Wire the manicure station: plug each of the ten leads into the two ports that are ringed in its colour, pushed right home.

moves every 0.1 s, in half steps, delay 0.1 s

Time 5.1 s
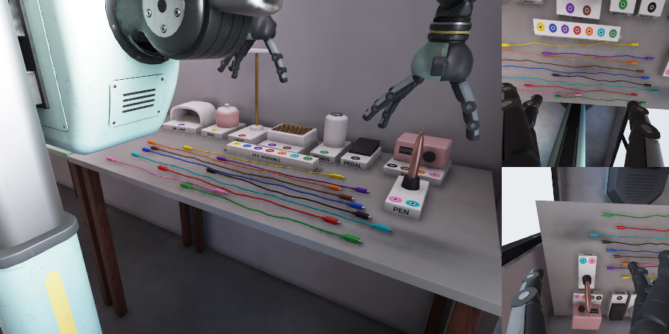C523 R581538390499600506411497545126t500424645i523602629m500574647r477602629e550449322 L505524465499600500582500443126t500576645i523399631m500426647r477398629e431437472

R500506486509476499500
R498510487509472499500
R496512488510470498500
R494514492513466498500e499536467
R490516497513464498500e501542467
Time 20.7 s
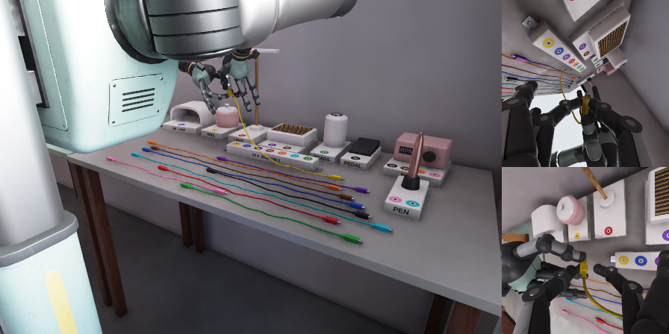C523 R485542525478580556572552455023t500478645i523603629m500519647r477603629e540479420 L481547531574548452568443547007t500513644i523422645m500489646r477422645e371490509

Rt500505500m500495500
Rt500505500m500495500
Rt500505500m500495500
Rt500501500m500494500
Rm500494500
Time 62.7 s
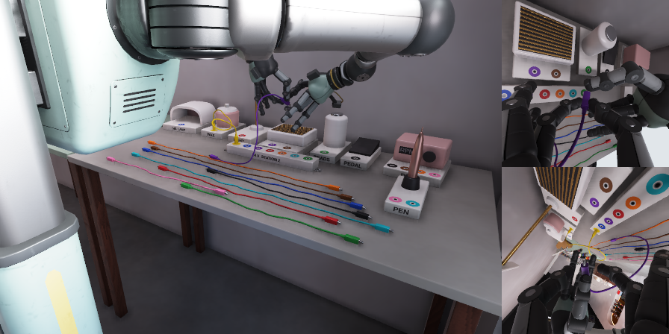C523 R533547497428548550482557420037t500472645i523600632m500527647r477596634e565495383 L526546498557582501570452448004t500512644i523421644m500490646r477422645e413460499

hold
hold
R499496498i500501499 L494498499
R507492493 L487494502
R517484486 L477490506498498501500
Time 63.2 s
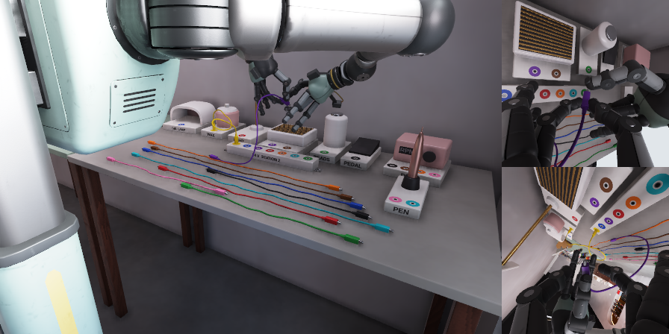C523 R533546497428548550482557420039t500471645i523602629m500528647r477602629e565495383 L525546498557582501570452448004t500512644i523423645m500490646r477422645e413460499

R529472482 L465494512488488504500
R542462483 L454504518474474508500
R550450494 L450528526458456517500
R546444499500500497500 L453548528447442522500
R533444474505496487500 L461560528445436526500
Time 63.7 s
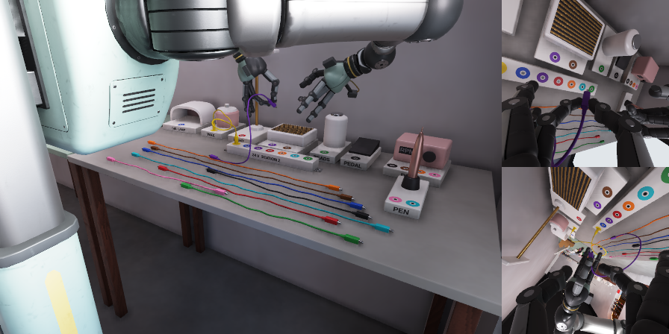C523 R545535494428548550483558420039t500471645i523603629m500528647r477602629e565487382 L514551503548587493586451487004t500512643i523423645m500490646r477422645e407465503

R520452437510492473500 L464568525446432531500
R505474406519488457500e514450402 L473570517453432533500
R497496387521482443500 L478572513455434534500
R492508384521478439500 L486562508463442531500
R491514386520476437500 L490554507471452528500
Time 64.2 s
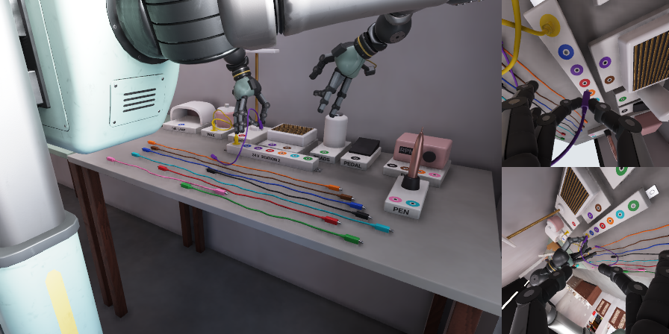C523 R548530473444565552514569429039t500471645i523603629m500528647r477602629e568477362 L507569508532592478584483552004t500512643i523423645m500490646r477422645e413477504

R490516392515474438500 L495538503482466520500
R490516392512474438500 L497530502488478514500
R489512405509476447500 L497516500495490506500t500463474m500553447
R490508424506478457500 L497508500498496501500
R494506446503484469500 L497502500
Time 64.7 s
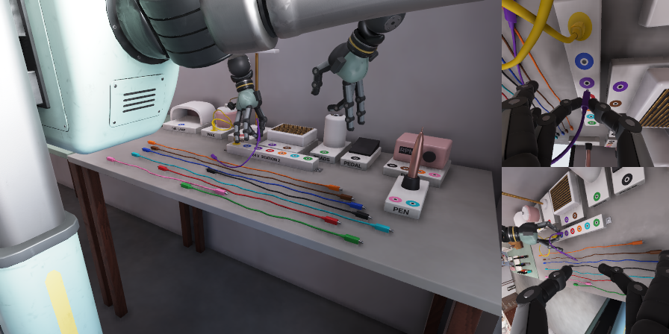C523 R547535445472581552563556447039t500471645i523603629m500528647r477602629e565478333 L507577508525593472570503571004t500512644i523423645m500490646r477422645e421486501

R494506463501490480500
R497502478
R497500485500498497500
hold
hold
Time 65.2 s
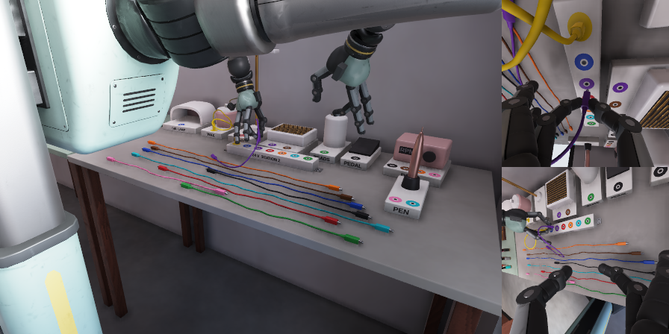C523 R547536437480583552574548452039t500471645i523603629m500528647r477602629e562481325 L507578508525593472570503571004t500512644i523423645m500490646r477422645e421486501

hold
hold
hold
L497506500495504506500
L500512500490506510500
L502512499490506510500
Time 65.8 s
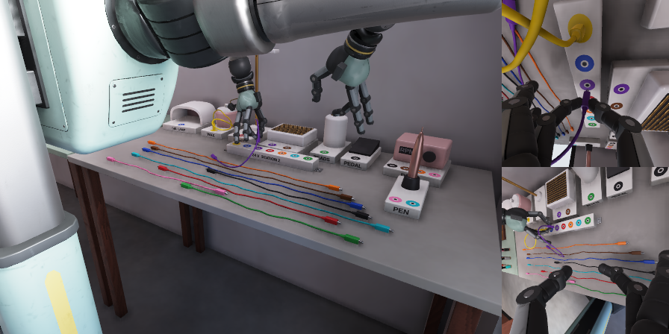C523 R547536437480583552574548452039t500471645i523603629m500528647r477602629e562481325 L507579508521592468572508569004t500512644i523423645m500490646r477422645e427487499

L500508500492504506500
L497506500495502503500
L494506499
L496510498
L497512500
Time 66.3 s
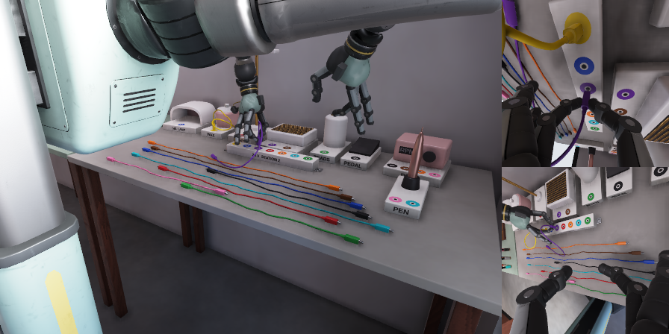C523 R547536437480583552574548452039t500471645i523603629m500528647r477602629e563481325 L507581509517592464572513568004t500512644i523423645m500490646r477422645e432489495

L497514500
L496518498
L494522499
L496524501
L496520501
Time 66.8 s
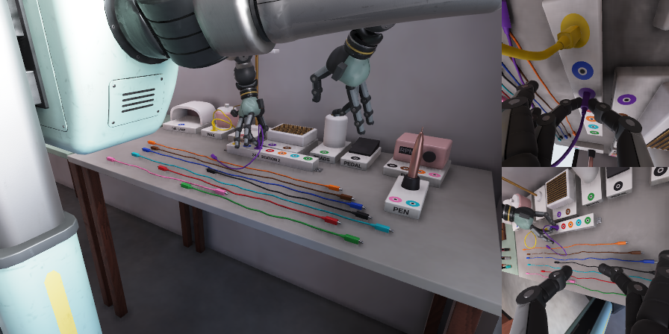C523 R547536437480583552574548452039t500471645i523603629m500528647r477602629e563481325 L507584509517591464573513568004t500511643i523423645m500489646r477422645e433491494

L496522501t500463473m500553449
hold
hold
hold
hold
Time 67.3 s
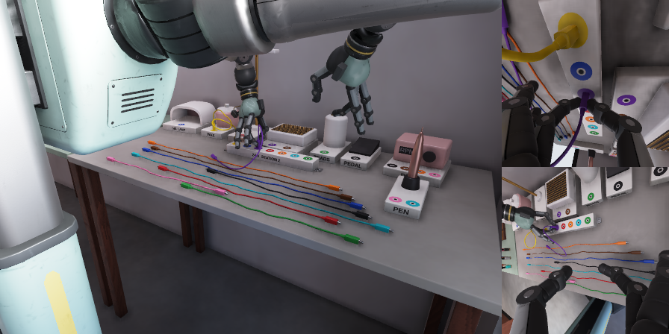C523 R547536437480583552574548452039t500471645i523603629m500528647r477602629e563481325 L507585509517591463573513567004t500509642i523423645m500488647r477422645e434492494

L494508499t500465476
L495498496
L496498498
L496498498
L496496498
hold
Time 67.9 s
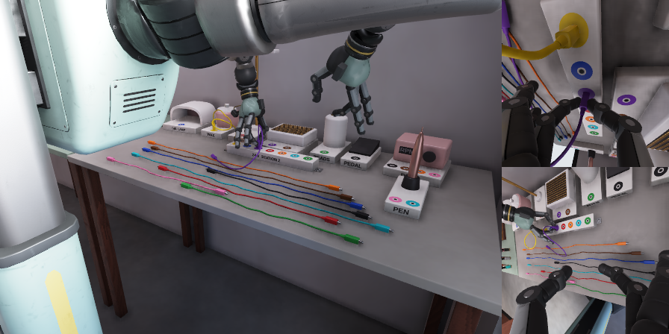C523 R547536437480583552574548452039t500471645i523603629m500528647r477602629e563481325 L507584509517592464573514567004t500510642i523423645m500489647r477422645e433491494

Lt500464474
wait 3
Lt500471482m500546465
Lt500489495m500519492
L496498498t500501500m500501500
Lm500500499
Lm500500499
Lt500500499m500500499
Lt500502500m500498500
Lt500508500i500492496m500493499r500492496
Lt500513501i500484491m500490499r500486492
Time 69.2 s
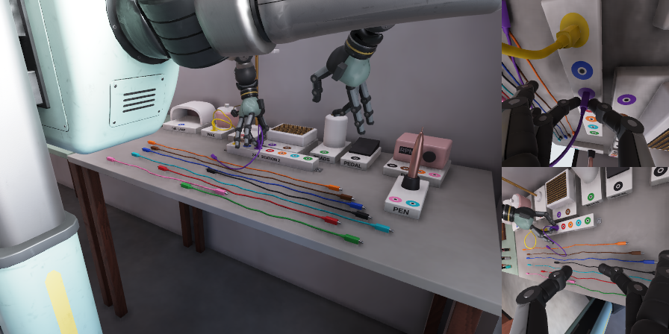C523 R547536437480583552574548452039t500471645i523603629m500528647r477602629e562481325 L507584509517592464572513568010t500513643i523423645m500485647r477422645e433491495

Lt500511502i500483490m500493500r500483490
Lt500506502i500485490m500497500r500487491
Lt500501501i500489492r500489492
Li500492494r500492494
Lr500494495
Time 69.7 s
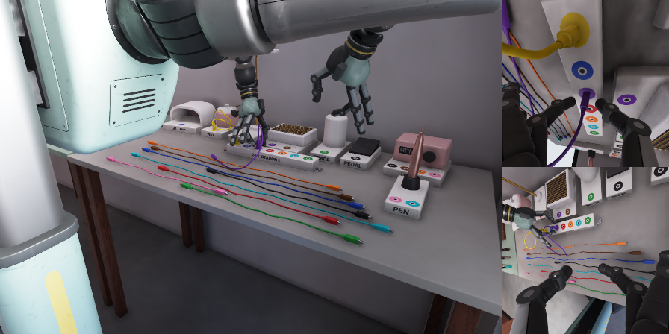C523 R547536437480583552574548452039t500471645i523603629m500528647r477602629e562481325 L507584509517592464572513568029t500524645i523401632m500478647r477402633e433491495

L496496501i500498498
L492486506
L489472515
L487456531i500497497r500498498
L491444543
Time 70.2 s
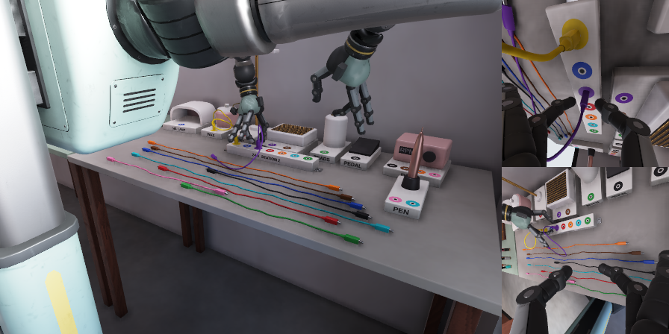C523 R547536437480583552574548452039t500471645i523603629m500528647r477602629e563481325 L506580511517592464572513568029t500524645i523400632m500478647r477402633e433488495

L506442554
L521438558r500498498
L514414537504504499500
L491396509507506500500
L454416483508506501500
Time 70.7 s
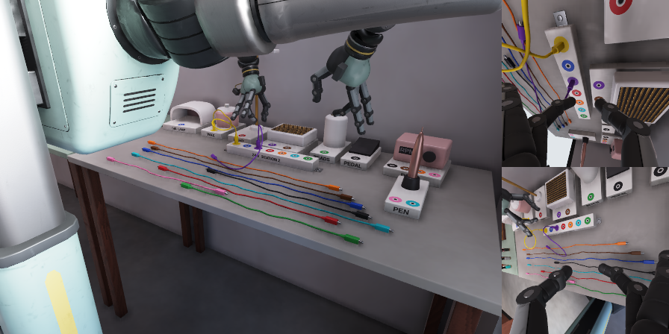C523 R548536437480583552574548452039t500471645i523603629m500528647r477602629e562481325 L509564524516592464573513567028t500524645i523400631m500478647r477403634e443485487

L429446462511508502500
L417466451512510504500
L416480449512512504500
L418494445512510504500
L413498439512510504500e401478526
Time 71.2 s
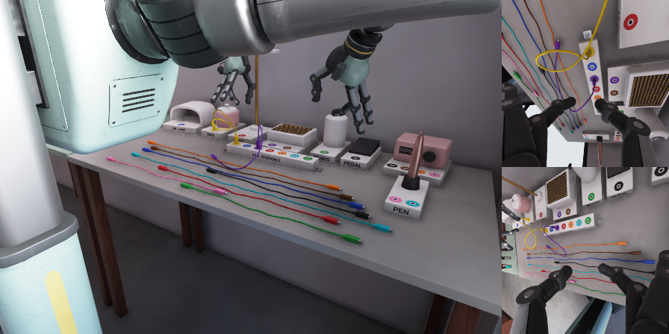C523 R547536437480583552574548452039t500471645i523603629m500528647r477602629e562481325 L490550513512596475579506561028t500524645i523400631m500478647r477404635e411466501

L404500436513512505500e407478517
L400510434513514505500r500496497e415486511
L405526437512512506500e433498508
L418554445512512506500r500496496
L441582461512512506500r500496496
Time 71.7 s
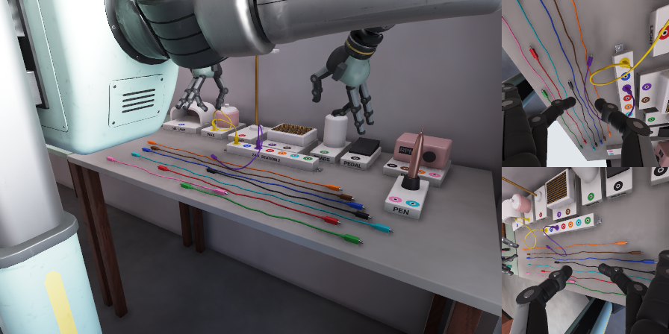C523 R547536437480583552574548452039t500471645i523603629m500528647r477602629e562481325 L467553498507599486584502554028t500524645i523400631m500478647r477402634e391462504

L467602477512512506500r500496496
L484608487512512506500r500498498
L495594493511512505500
L498576497508508504500e538532502
L499552498507506503500
